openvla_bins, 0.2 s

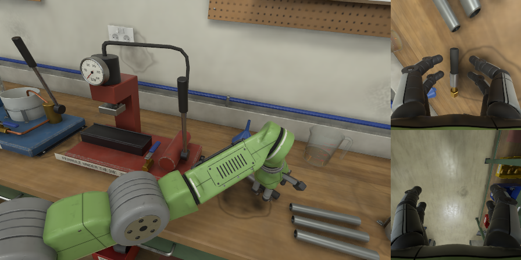R 104 437 108, -9 86 51, 26 -48 84, 126, tips 18 -74 147, 18 74 147, -18 74 147, -18 -74 147. L 241 179 625, 28 61 74, -71 66 -27, 49, tips 18 32 147, 18 -33 147, -18 -33 147, -18 33 147. Camera 1379, 8 -86 -51

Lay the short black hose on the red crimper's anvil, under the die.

128 128 128 128 128 128 255 128 128 128 128 128 128 128 128 128 128 128 128 134 138 144 129 130 128 82 128 126 128 128 130 128 128 130 128 128 126 128
